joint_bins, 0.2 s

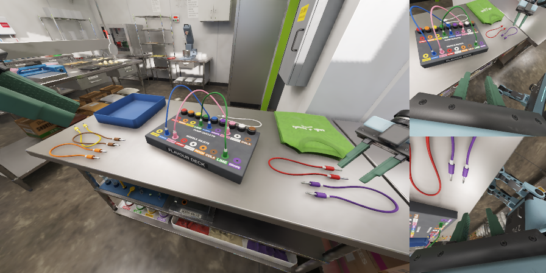R joints 138 76 -96 99 132 -96 99, 426 -358 1023, -19 54 -82, -94 -34 -1, 36. L joints 142 69 -64 123 122 -77 4, 394 203 1196, 34 -61 -71, -88 -48 -1, 32. Torso joints 370. Base. Head 0 37. Camera 214 0 1286, 80 0 -60, 0 -100 0

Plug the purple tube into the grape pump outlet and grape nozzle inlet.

109 149 123 131 138 165 134 83 128 128 128 128 128 128 128 75 128 128 128 128 128 128
